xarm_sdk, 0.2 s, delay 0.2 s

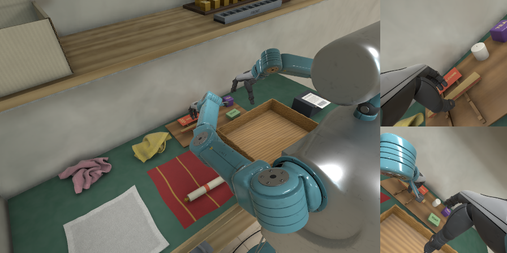R 540 -140 211, 0 0 -100, 100 0 0, 96, tips 15 -12 123, 21 106 124, 4 106 125. L 677 6 60, 10 0 -100, -100 0 -10, 37, tips 15 -21 124, 21 -73 125, 4 -73 125. Base. Camera -54 492 794, 64 -38 -66, -56 -83 -6
right.set_servo_cartesian([540.4, -140.2, 211.0, -180.0, 0.0, 90.0])
right.set_gripper_position(850)
right.move_thumb(15.0, -12.0, 123.1)
right.move_index(21.2, 105.6, 124.3)
right.move_middle(4.0, 106.3, 125.3)
left.set_servo_cartesian([676.8, 5.7, 59.9, -174.4, 0.1, -89.9])
left.set_gripper_position(327)
left.move_thumb(15.2, -20.9, 124.4)
left.move_index(21.2, -72.7, 125.4)
left.move_middle(3.9, -72.8, 124.9)
base.move(0.0, 0.0, 0.0)

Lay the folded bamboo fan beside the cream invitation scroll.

right.set_servo_cartesian([540.4, -140.1, 211.3, -180.0, 0.0, 90.0])
left.set_servo_cartesian([679.8, 6.0, 56.1, -174.0, 0.0, -89.9])
left.set_gripper_position(325)
left.move_thumb(15.3, -20.7, 124.4)
left.move_index(20.4, -72.2, 125.4)
left.move_middle(3.9, -72.8, 125.0)
